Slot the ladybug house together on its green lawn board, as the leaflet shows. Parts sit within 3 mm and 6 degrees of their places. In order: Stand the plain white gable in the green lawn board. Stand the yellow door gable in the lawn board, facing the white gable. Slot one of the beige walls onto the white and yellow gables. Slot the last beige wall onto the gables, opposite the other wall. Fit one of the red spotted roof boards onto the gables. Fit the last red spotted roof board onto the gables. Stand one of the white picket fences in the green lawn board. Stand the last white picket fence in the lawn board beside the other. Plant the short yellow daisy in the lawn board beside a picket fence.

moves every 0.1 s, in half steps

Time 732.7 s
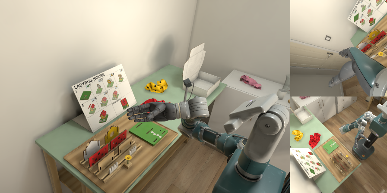C533 R503623402421495439442537573096t515488623i521606624m504606625r487607622l472604602e569681459

R500500496
R500496496
R500486496e502490501
R501472498e504476500
R502460497e504464500
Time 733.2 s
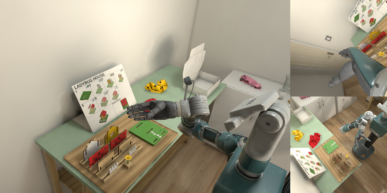C533 R503620402421495439442538573096t515488623i521606624m504606625r487607622l472604602e569678459

R500452496e502454501
R500444496e496446502
R499452497e497454501
R499460497e502464501
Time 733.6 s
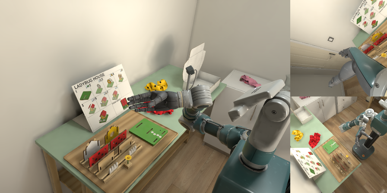C533 R503609402421495439442538573096t515488623i521606624m504606625r487607622l472604602e568667459

R500462496e503464499
R500458496e503462499
R500458496e503460499
R500458496e503460502
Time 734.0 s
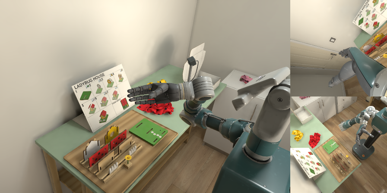C533 R502600402421495439442538573096t515488623i521606624m504606625r487607622l472604602e568659459

R502462497e504464500
R502460497e503464499
R500458496e503462499
R500454496e502458501
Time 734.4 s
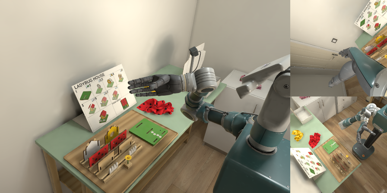C533 R503592402421495439442538573096t515488623i521606624m504606625r487607622l472604602e568650459

R500456496e503460502
R500462496e506466501
R500474496e512476500
R500488496
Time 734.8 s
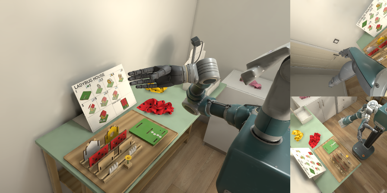C533 R503584402421495439442538573096t515488623i521606624m504606625r487607622l472604602e569642459

hold
hold
R499496497
hold
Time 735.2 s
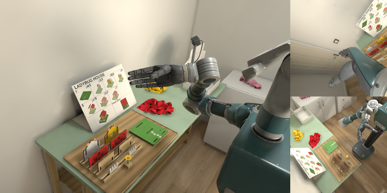C533 R502584402421495439442538573096t515488623i521606624m504606625r487607622l472604602e569642459

hold
B504505500
B513515500
B524527500
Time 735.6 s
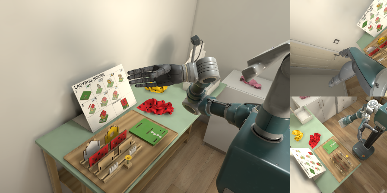C533 R501583402421495439442537573096t515488623i521606624m504606625r487607622l472604602e566642458

R488502493 B531535500
B532537500
B526530500
B515517500
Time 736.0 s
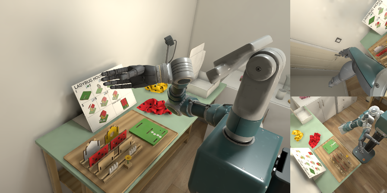C533 R478584398421496439443538573096t515488623i521606624m504606625r487607622l472604602e547642455

hold
hold
hold
hold
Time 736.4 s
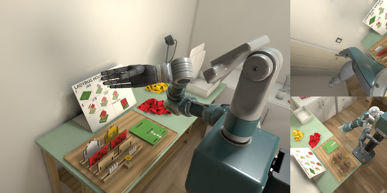C533 R481583398421495439442537573096t515488623i521606624m504606625r487607622l472604602e546642455

hold
hold
hold
hold
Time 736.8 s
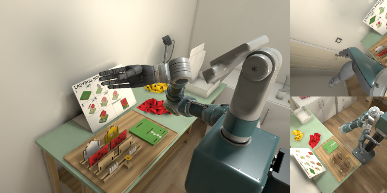C533 R479584398421495439442538573096t515488623i521606624m504606625r487607622l472604602e546642454

hold
hold
hold
Rr500499500
Ri501500500m501500500r500480501l501492504
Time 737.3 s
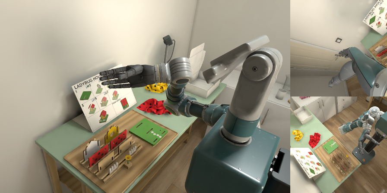C533 R479584398421495439442538573096t515488623i521606624m504606625r487606622l472604602e546642455

Ri502500500m502500500r501448487l503463506
Ri502500500r502437457l507439486
Rr502458447l506446460
Rr502486460l505473456
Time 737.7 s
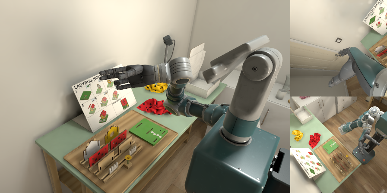C533 R479584398421495439442538573096t515488623i523605624m506606625r489541584l478543590e546642455

Rr501499487l501496473
Rr500500498l500500491
R498504499t500502501i501498501m500498500r500500497l500501495
R492530514505498499500t500504501i500496501l500500496
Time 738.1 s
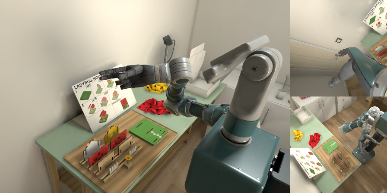C533 R479584398421495439442538573096t515488623i523605624m506606625r490540569l479539562e546642455

R483558532511496497500t500502501i500495501
R479574546515492495500t500505501i500494500m500495500
R477580549519490493500t500507501i500495500m500492500
R474584550521490492500t500506501i500495500m500489500
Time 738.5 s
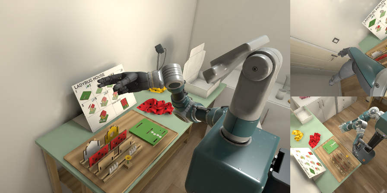C533 R475599407424504435440532573091t515493624i523598625m506600625r490540566l479539560e561654456

R473586549522490490500t500506500i500493500m500494500e580528511
R473588552524490491500t500508500i500495500m501492500
R473588552523490493500i500494500m501493500
R474588550523490493500t500506499i500491500m500489500
